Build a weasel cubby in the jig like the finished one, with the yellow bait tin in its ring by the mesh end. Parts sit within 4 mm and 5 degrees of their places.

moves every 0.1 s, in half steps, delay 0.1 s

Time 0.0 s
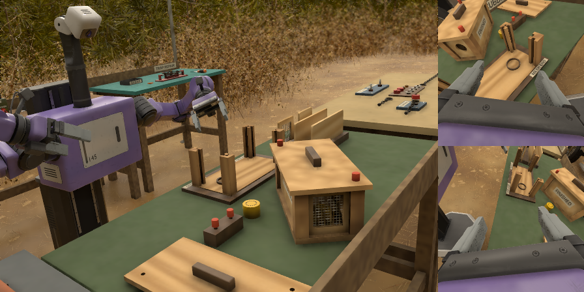C518 R406568487560547564579457457094e306589472 L485588584516547413406535502094e444600699

hold
R500496500 L500496500
R500486500e500486500 L500486500e500486500
R500472500e500472500 L500472500e500472500
R500456500e500456500 L500456500e500456500
R500444500e502448499 L500444500e502448499
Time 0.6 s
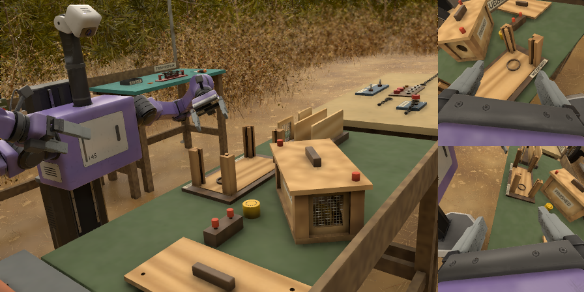C518 R406566487560547564579457457094e306587472 L485586584516547413406535502094e444598699

R500436500e504440498 L500436500e504442500
R500440500e502442499 L500440500e504444498
R500444500e500444500 L500444500e502446499
R500448500e500448500 L500448500e500448500
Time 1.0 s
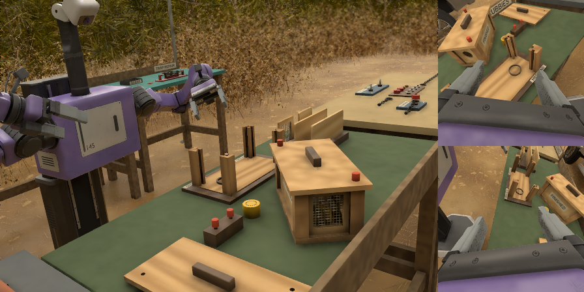C518 R406555487560547564579457457094e307577472 L485576584516547413406535502094e445588699

R500448500e500450500 L500448500e500448500
R500450500e498450501 L500450500e498450501
R500446500e500448500 L500446500e500448500
R498448501e498448501 L500448500e498448501
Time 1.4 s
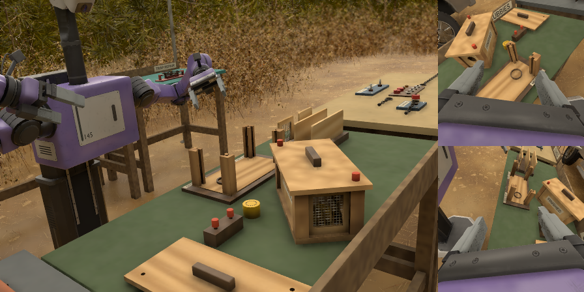C518 R406546487560547564579457457094e307568472 L485566584516547413406535502094e445579699

R498448501e500448500 L500448500e498446501
R500450500e498448501 L500448500e498446501
R500454500e498450501 L500452500e496448502
R500464500e496458502 L500464500e494458501
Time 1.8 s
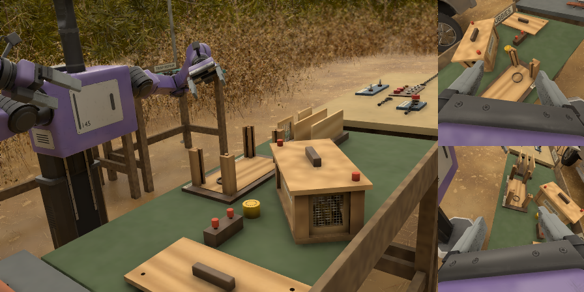C518 R406537487560547564579457457094e307558472 L485557584516547413406535502094e445569699

R500478500 L500480500e495474503
hold
hold
hold
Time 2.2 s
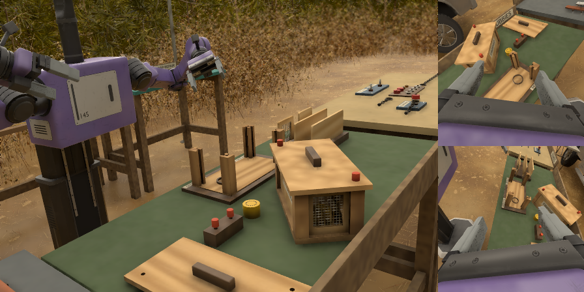C518 R406532487560547564579457457094e306553472 L485552584516547413406535502094e444564700

hold
hold
B502500502
B513500513
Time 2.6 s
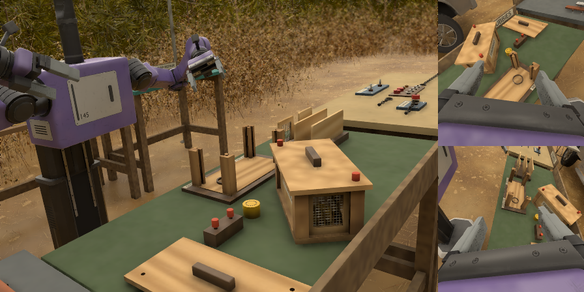C518 R406532487560547564579457457094e306553472 L485552584516547413406535502094e444564699

B528501530
R510502498 L508504498 B541502545
L514506498 B544502547
L509504501 B536501536
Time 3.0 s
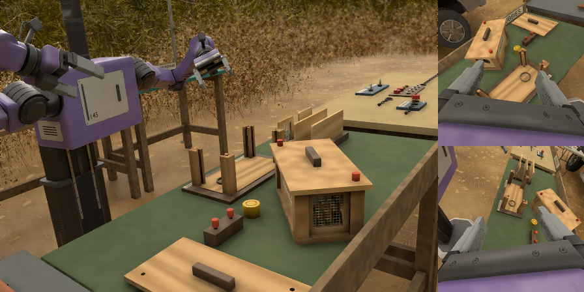C518 R420531485556547568582457462094e323553463 L493551588523547414407536495094e444564700

B519500518
R483494506 L486492503
hold
hold
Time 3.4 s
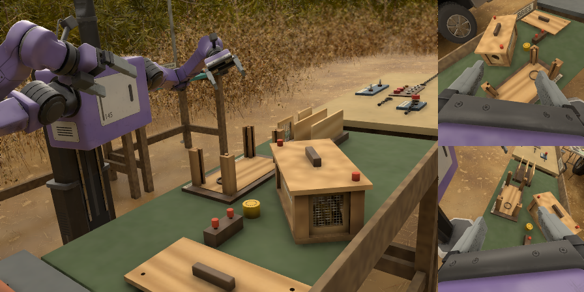C518 R437532484551547572585457468094e340553456 L502552591528547416407535489094e445564700

hold
L510506499
hold
R494498502 L494498502
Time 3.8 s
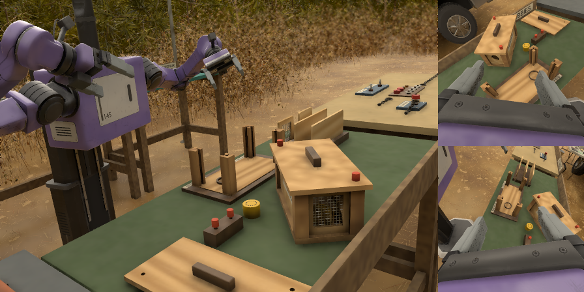C518 R437532484551547572585457468094e340553456 L502552591528547416407535489094e445564700

hold
hold
hold
hold
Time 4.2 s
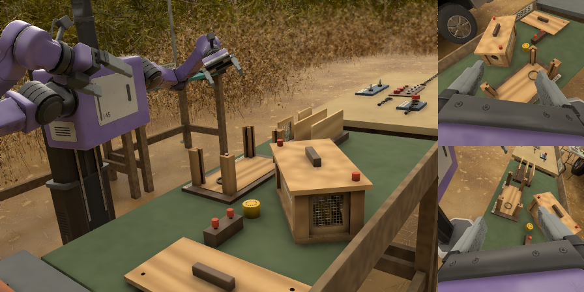C518 R436532484551547572584457468094e340553456 L502552591528547416407535489094e445564700

hold
R499498503
R504492505504500499500
R513484513508500498500
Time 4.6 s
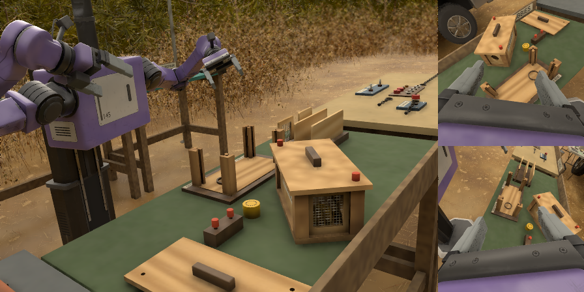C518 R436532484551547572584457468094e340553456 L502552591528547416407535489094e445564700

R521474519513500494500
R528464527517500493500
R534456533520502491500
R541446537526502489500
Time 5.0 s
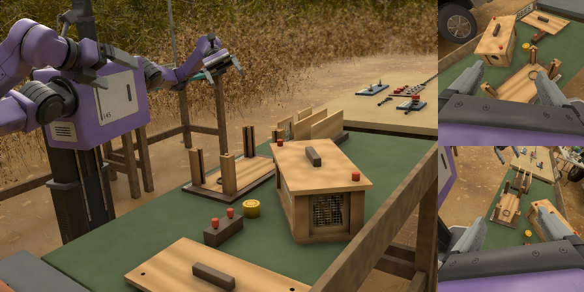C518 R440527488553540575583457465094e341551455 L502552591528547416407535489094e445564700

R550440538530504488500
R561434539534508487500
R569430539536512486500
R579428536540514487500
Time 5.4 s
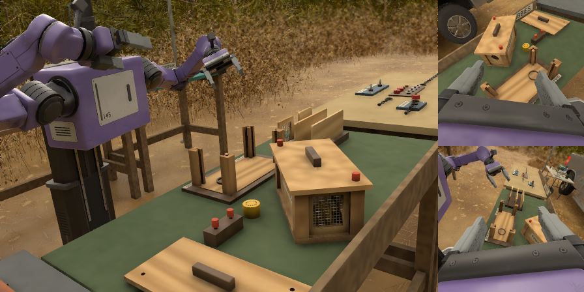C518 R449516495557522579579459454094e344545454 L502552591528547416407535489094e445564700

R587428529542518486500e535460491
R595434522543524490500
R604444515542530493500
R609456507541534497500
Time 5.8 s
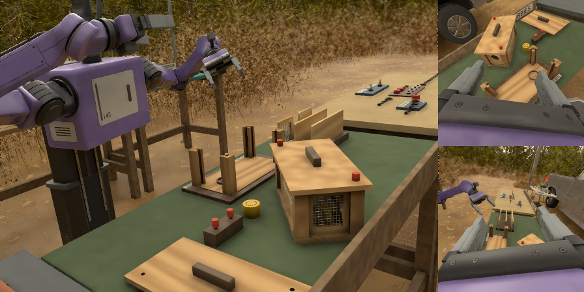C518 R465504500566499575570468437094e350537452 L502552591528547416407535489094e445564700

R613472499540540502500
R617490492538544507500
R617512485535548512500
R613536480531550517500
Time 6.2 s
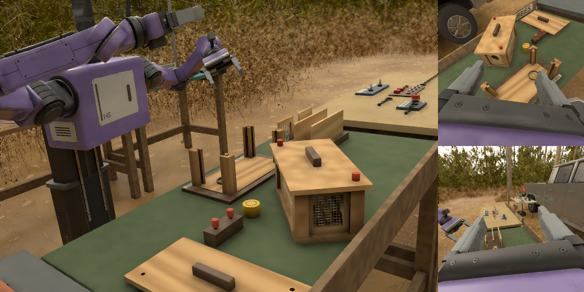C518 R485499500582484555553486416094e360530452 L502552591528547416407535489094e445564700

R605560479527552525500
R594580480522552531500e569478505
R579598483518552536500e570484507
R565616485514550542500e572492508
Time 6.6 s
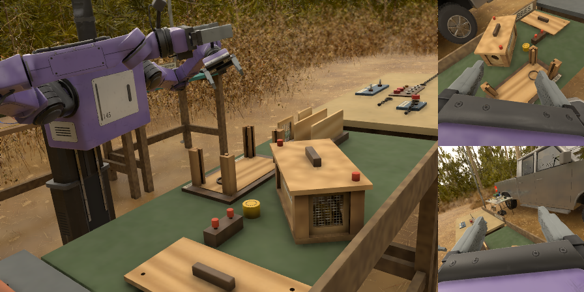C518 R502508497595489529529505405094e372524452 L502552591528547416407535489094e445564700

R548628491508546546500e569492511
R530634496505542549500e568494514
R513634502503538549500e564496515
R497630505501536550500e559500514
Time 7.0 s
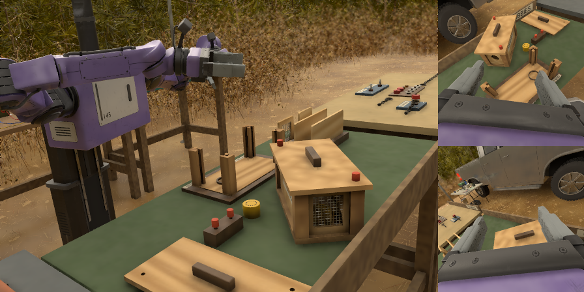C518 R512532495598518498495515401094e384523454 L502552591528547416407535489094e445564700

R484622509499530549500e556502516
R475612512498526547500e549502516
R469600514497522543500e545504515
R467586515498518539500e538502515
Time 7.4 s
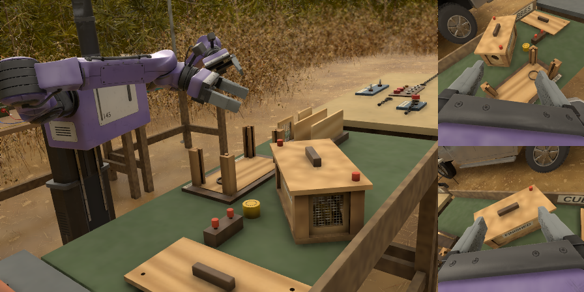C518 R510552496589543482475511404094e394524456 L502552591528547416407535489094e445564700

R469570514498514532500e533506512
R470556512498512526500e526504510
R476540510498508520500e520504508
R483526507498506513500e512502505
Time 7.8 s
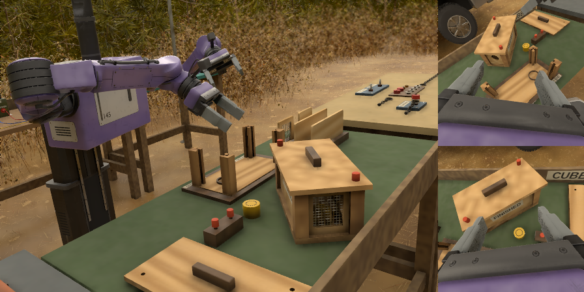C518 R504566499574561472463502407094e400525459 L502552591528547416407535489094e445564700

R490514503499502509500
hold
hold
R502502499
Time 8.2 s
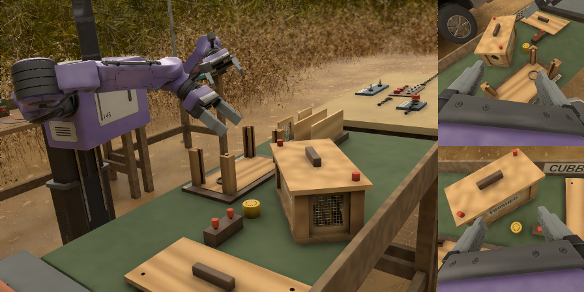C518 R502569500571564471462500408094e402525459 L502552591528547416407535489094e445564700

R504518499
R506540498500500500493
R508568498
R511590494500500500495
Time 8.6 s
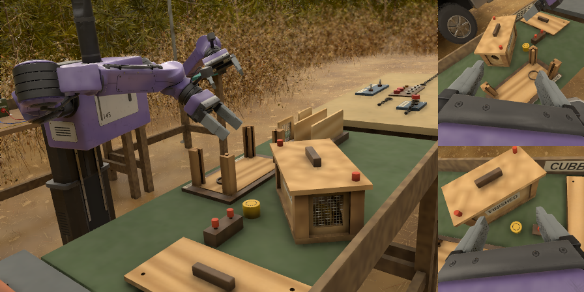C518 R503572499571564471462500408087e402526459 L502552591528547416407535489094e445564700

R513608494
R513614494502500499495
R513616494
R513616494500500500497
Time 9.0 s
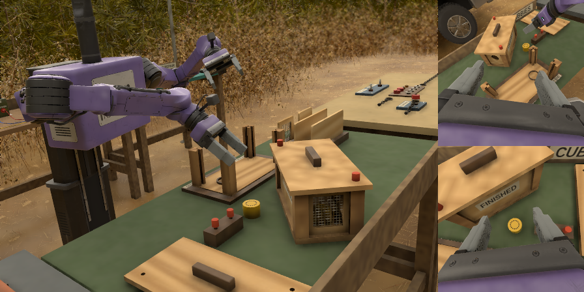C518 R506592498571565471462500408077e406534459 L502552591528547416407535489094e445564700

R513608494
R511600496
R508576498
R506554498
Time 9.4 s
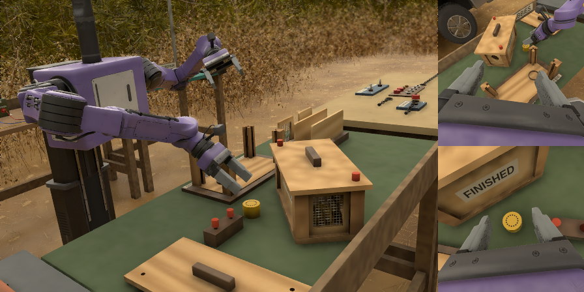C518 R508609497570565471462500408074e411543461 L502552591528547416407535489094e445564700

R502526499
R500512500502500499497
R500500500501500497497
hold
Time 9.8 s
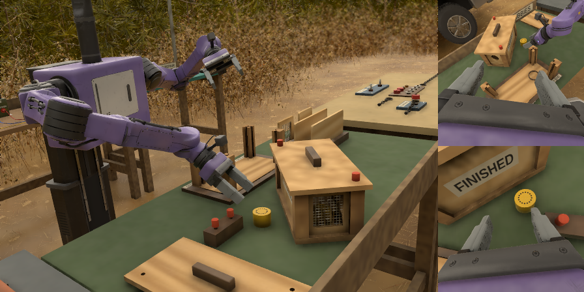C518 R508616497571565471462500408071e412547462 L502552591528547416407535489094e445564700

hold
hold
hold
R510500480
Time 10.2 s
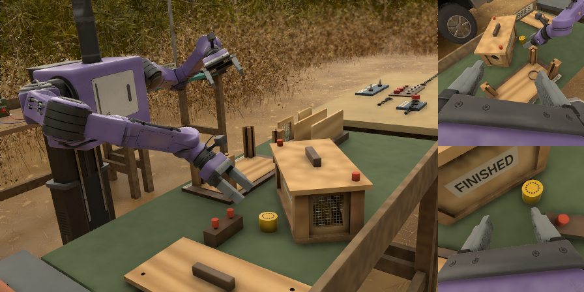C518 R508616497571564471462501408071e412547462 L502552591528547416407535489094e445564700

R520498458498500501500
R534496430
R539494420497498499500
R537494427
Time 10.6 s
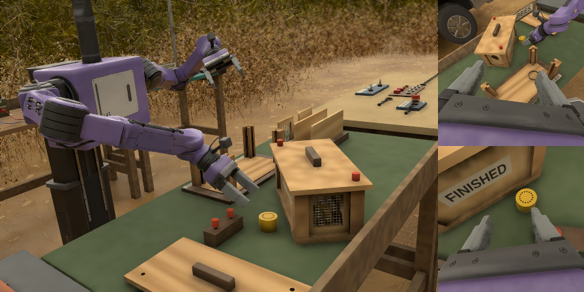C518 R512616489571564470462500408071e411547461 L502552591528547416407535489094e445564700

R528496445
R515498470
R506498487499500498500
R499500498
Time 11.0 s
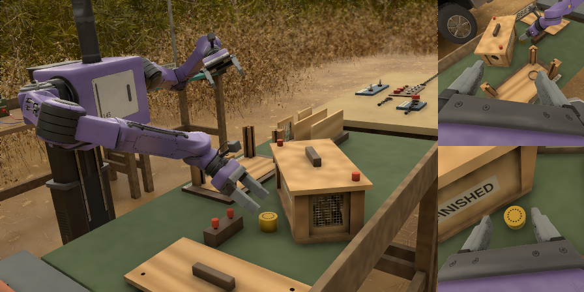C518 R517615480571563471462499407071e410548460 L502552591528547416407535489094e445564700

hold
hold
R511514494
R521528487
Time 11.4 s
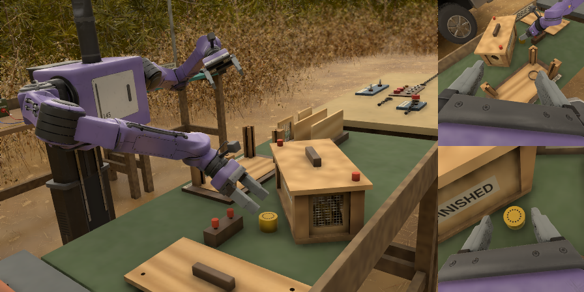C518 R517615480572563471462500407071e409548460 L502552591528547416407535489094e445564700

R528542483
R528546483
R521546487
R512540492
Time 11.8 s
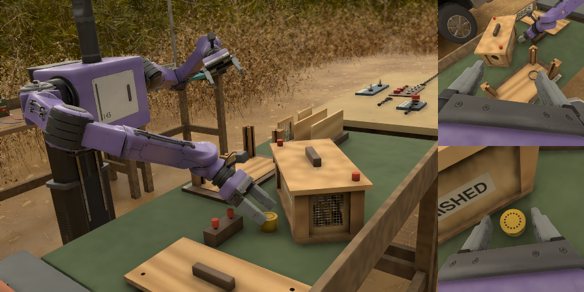C518 R522623477572563471462500407071e412552462 L502552591528547416407535489094e445564700

R505524496
hold
R500500500
R499500503502500499460
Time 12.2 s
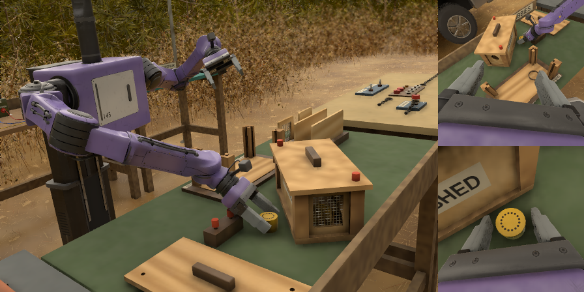C518 R523627476572563471462500407071e414555464 L502552591528547416407535489094e445564700

R498500501502500499460
R500500500500500500460
R500500500500500500490
R500500500500500500490
R500500500500500500490
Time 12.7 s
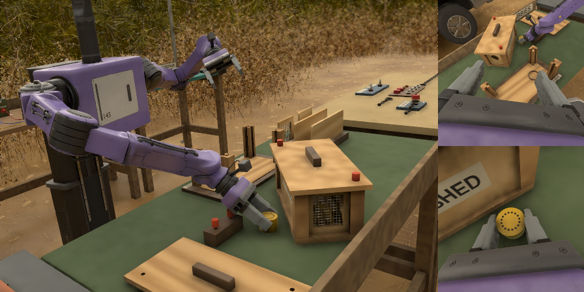C518 R523627476572563471463500407046e414555463 L502552591528547416407535489094e445564700

hold
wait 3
R500478500
R500454500
R498420507500502500500
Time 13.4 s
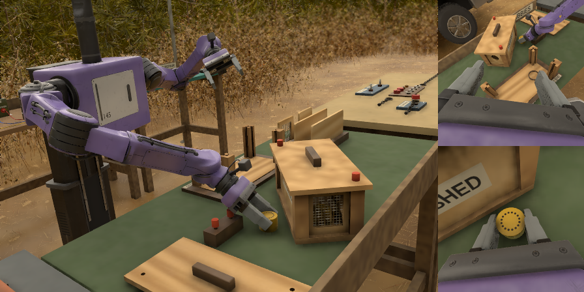C518 R523625476572563471463500407046e414555463 L502552591528547416407535489094e445564700

R492402520500506500500
R484392541500510500500
R477398560500516500500
R471410579500520500500
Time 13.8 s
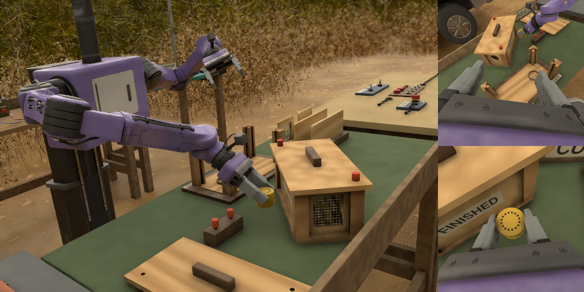C518 R521608481571563468459500409046e412546462 L502552591528547416407535489094e445564700

R466422591500524500500
R461436601501526502500
R459446606501528502500
R458454610500530500500
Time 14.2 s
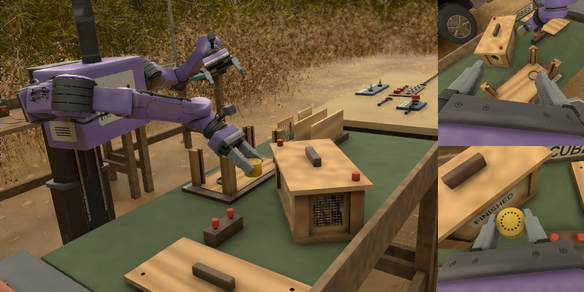C518 R515595496566563459446500416046e417536466 L502552591528547416407535489094e445564700

R457460613498530501500
R455466615498532501500
R453472616500532500500
R454480618500532500500
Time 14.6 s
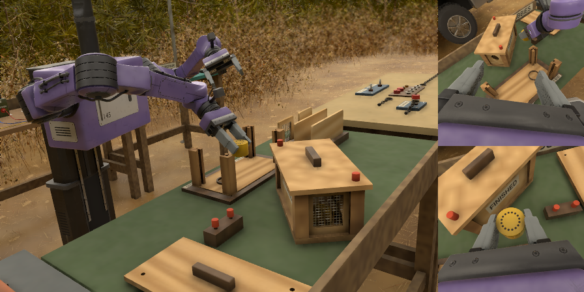C518 R507588516557563447432500427046e427527480 L502552591528547416407535489094e445564700

R453490616500530500500
R456506611500528500500
R461524599500526500500
R469550579500520500500
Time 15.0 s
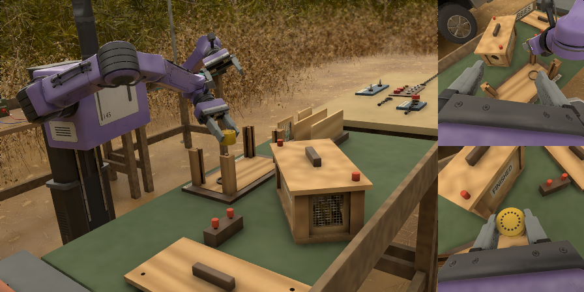C518 R499587537546563437419500441046e436523499 L502552591528547416407535489094e445564700

R475572560500516500500
R484590535
R491598518502504499500
R497602505
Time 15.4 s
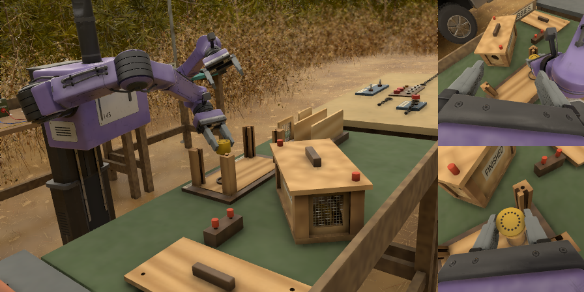C518 R495600547540562433414500449046e441529514 L502552591528547416407535489094e445564700

R501596502
R500580500
R500558500
R498532501
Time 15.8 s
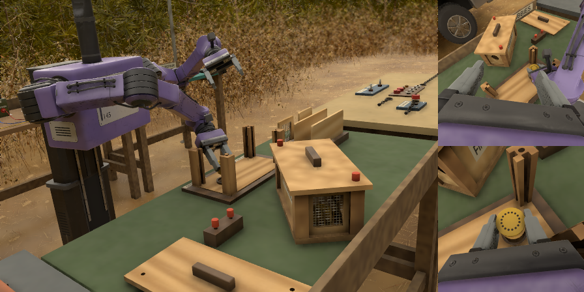C518 R495615547540563433414500449046e443541516 L502552591528547416407535489094e445564700

hold
hold
R499500498
hold
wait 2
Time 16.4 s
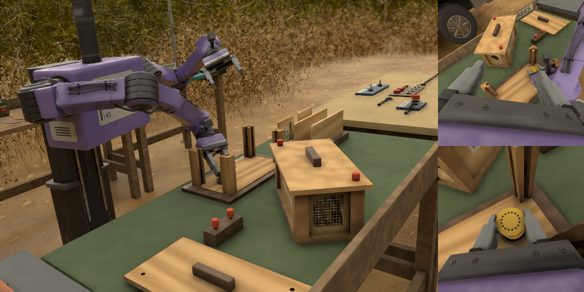C518 R495619547540563433414500449046e443544516 L502552591528547416407535489094e445564700

R499506503
R500512506
R500516506
R501516502
R500514500
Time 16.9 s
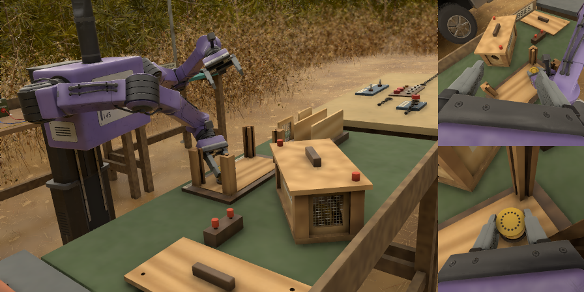C518 R495620548540563433414500449046e443545517 L502552591528547416407535489094e445564700

R500514500500500500516
hold
R500504500
hold
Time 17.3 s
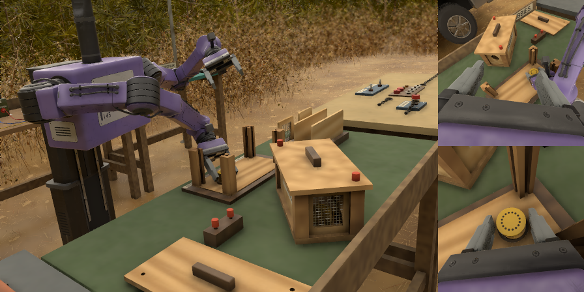C518 R495623548540563433414500449062e443547518 L502552591528547416407535489094e445564700

hold
hold
R500478500 L515510508498492501496
R500454500 L530520515497484503490
R500420500 L548534526496472506500
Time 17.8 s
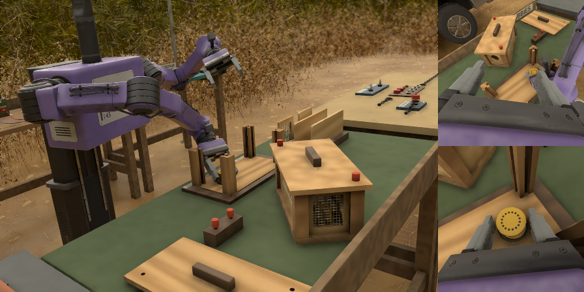C518 R495623548540563433414500449062e443547518 L502552591529547416407535488090e445564700

R498398494 L559540532496464508495
R496384480500498500500 L564542534494458508500
R491386459501498502497 L561540533494456508495
R486404431501494502500 L559538532494454508500
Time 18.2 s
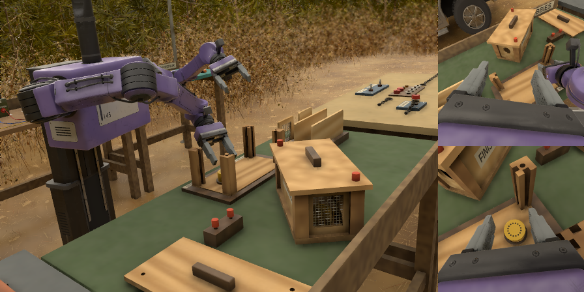C518 R495606547540563434414500448062e442535514 L512559597543546422410531469079e441566700

R483424407501494502500 L553534529494454508496
R479448389500492500500 L551532528494454508500
R478464379500490500500 L548530526494454506496
R476480375501490502500 L545530528494454506500
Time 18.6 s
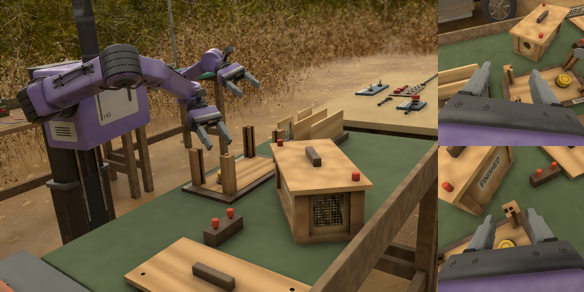C518 R492591533543564436417500445059e435524498 L522566602560545434421524444070e439567701

R476492375501490502496 L543528528494454508497
R476500375499490503500 L540528527492454509500
R476502375500490500500 L540526525494454508497
R476504373501490502500 L538526526494454508500
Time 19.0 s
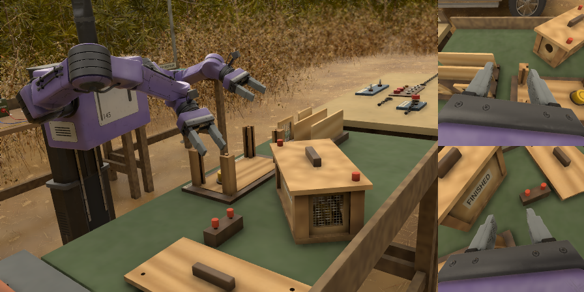C518 R488589511547564440421500439055e422522477 L530571607574546451438518423063e442565701

R475504376501490502497 L536524526494454508497
R475504376501490502500 L534524527492454509500
R475504376500490500500 L531524526492454509497
R476504375500490500500 L529524524494454508500
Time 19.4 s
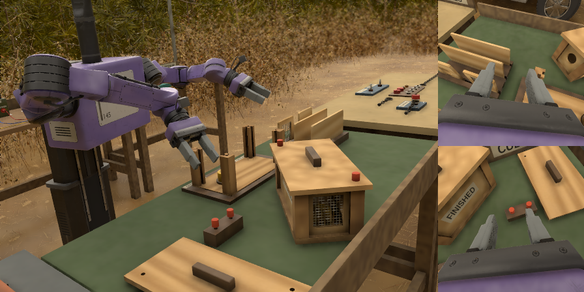C518 R484589488550565443425500434052e404524461 L537576612583549472462512408057e450560699

R476504375500490500497 L529522524494454508497
R476504375501490502500 L528522522494454508500
R476504375501490502500 L527522525494454508497
R476506375501490502500 L524522524494454508500
